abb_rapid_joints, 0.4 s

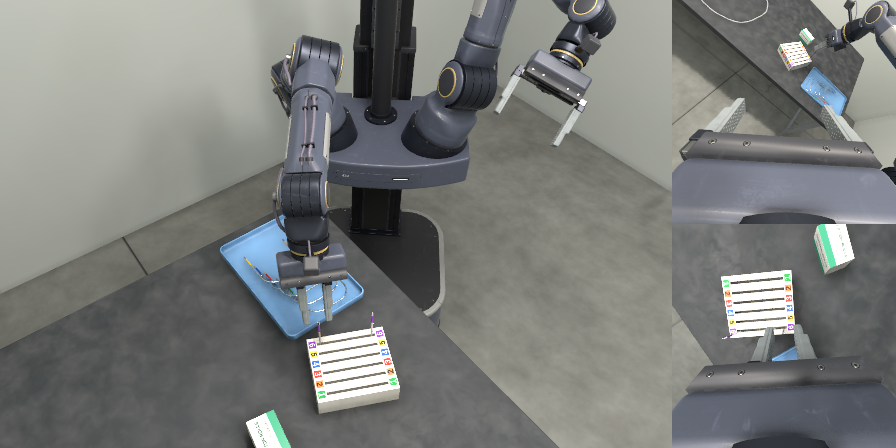R joints -29 61 -41 46 21 61 165, 709 -84 131, 35 10 -93, 28 -96 0, 28. L joints 22 -20 1 110 30 59 134, 388 274 316, 64 -45 -62, -29 -89 34, 110. Torso joints 427. Camera 1297 12 991, -68 -7 -73, -9 100 -1
T_ROB_R: MoveAbsJ [-28.7,61.2,-41.1,46.0,20.9,61.5,164.8], vmax, fine, tool0;
T_ROB_R: g_MoveTo 28.1;
T_ROB_L: MoveAbsJ [21.7,-20.2,1.3,109.8,29.8,58.5,134.3], vmax, fine, tool0;
T_ROB_L: g_MoveTo 110.0;
Set_torso [427.5];

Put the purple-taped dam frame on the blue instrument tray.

T_ROB_R: MoveAbsJ [-28.2,62.4,-40.5,48.0,21.3,58.4,164.2], vmax, fine, tool0;
T_ROB_R: g_MoveTo 0.1;
